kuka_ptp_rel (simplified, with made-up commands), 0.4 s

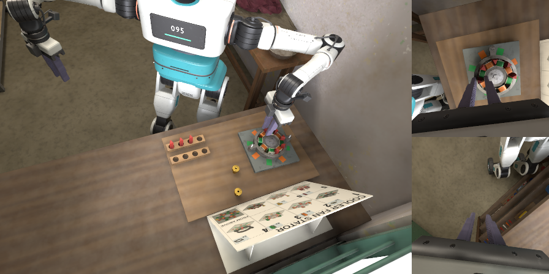R joints 108 81 -88 115 -79 106 -128, 359 -390 191, 0 0 -100, 28 96 0, 32. L joints 105 106 -101 134 -91 95 153, 255 420 85, -1 0 -100, 83 56 -1, 24. Torso joints 306. Base. Camera 864 279 900, -51 -9 -85, -29 95 8

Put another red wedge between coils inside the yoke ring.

L: PTP_REL {A1 1.70, A2 -2.60, A3 4.58, A4 0.26, A5 4.70, A6 4.42, A7 -2.97}
L: GRIP(29.7)
